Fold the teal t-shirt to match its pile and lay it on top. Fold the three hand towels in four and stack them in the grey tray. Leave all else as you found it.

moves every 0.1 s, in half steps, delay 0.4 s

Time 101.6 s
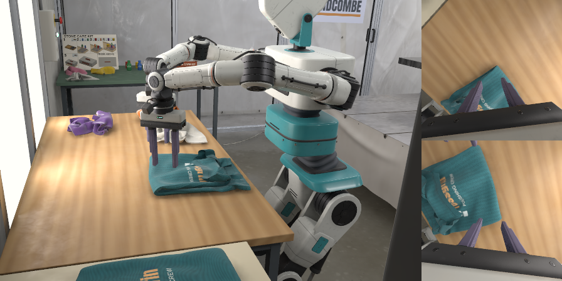C520 R456630597505600501402505521055e489555662 L467630543505600501402505521055e529549507

R489528491498468492500 L486526500497466493500
R490524489499468494500 L487526498497468493500
R494520491498472496500 L488520500498474496500
R494514494497480498500 L493514500498482496500
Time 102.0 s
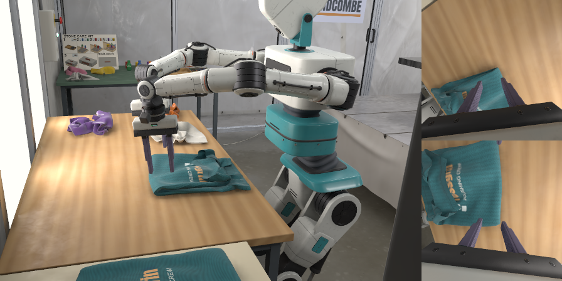C520 R454635596511599502401511499055e488559657 L464634544511599503401511499055e525553512

R497508498498490499500 L497508501
L499502502500498500500
hold
hold
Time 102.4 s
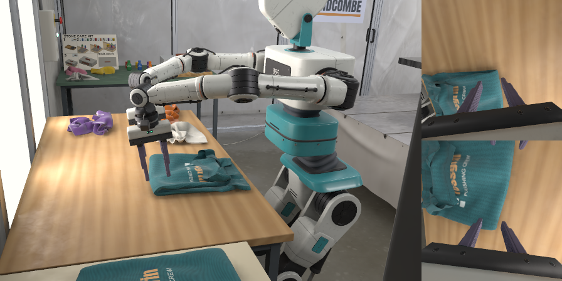C520 R452640594515599504404516475055e488564649 L461640544515599504404516475055e522559520

R500512500 L500514500
R502526501 L501528498
R503534502 L501534498
R505532503 L501532498
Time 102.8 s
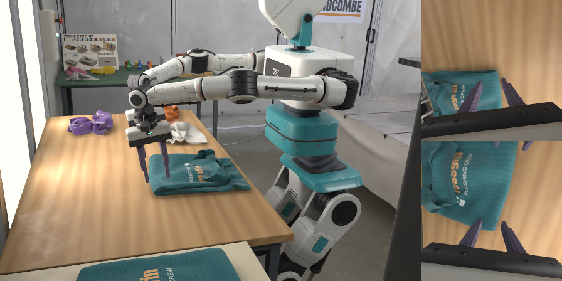C520 R452640594515599504405516474055e488564649 L461640544515599504405516474055e522559520

R505530503 L500532500
R503530502 L501530498
R501520503 L501518498
hold
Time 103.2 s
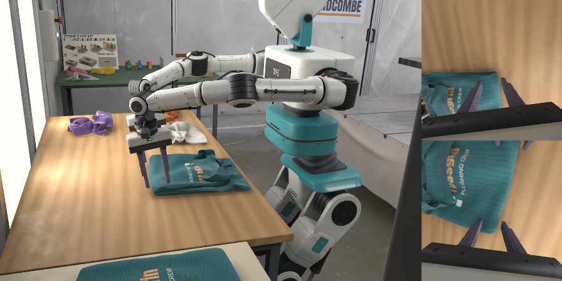C520 R453646594515599504405516474055e488567649 L461647544515599504405516475055e521563520

R500500500
hold
hold
R500502500 L498502499
